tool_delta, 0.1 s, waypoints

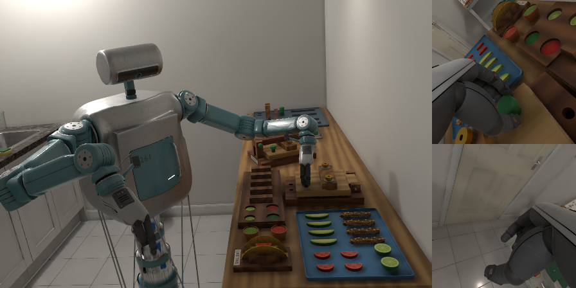R -205 458 745, 13 99 10, 54 1 -84, 29, tips 15 17 124, 15 77 125, 6 43 74. L 281 643 1389, 0 100 0, 19 0 98, 25, tips 16 -27 124, 24 -67 125, 6 -67 125. Base. Camera 734, -3 31 95, 99 11 0

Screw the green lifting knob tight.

R500500500500500500499t500500500m500500500 L499500500501500585485t499489497i499507498m500506498 B500500500
